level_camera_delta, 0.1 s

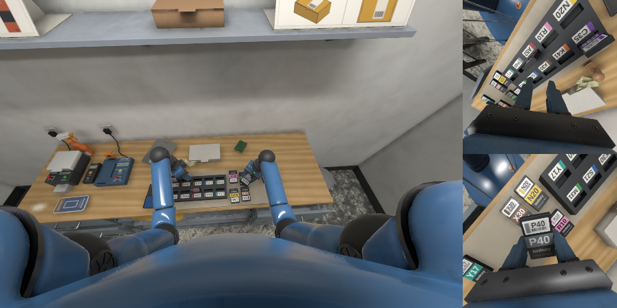R 95 824 367, -31 95 -2, -80 -25 54, 51. L -239 762 347, 28 96 1, -58 16 80, 29. Base. Camera 947, 0 84 54, 100 0 0

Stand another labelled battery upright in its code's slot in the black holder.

R477485481488527515496 L553488486490470483500 B500500500
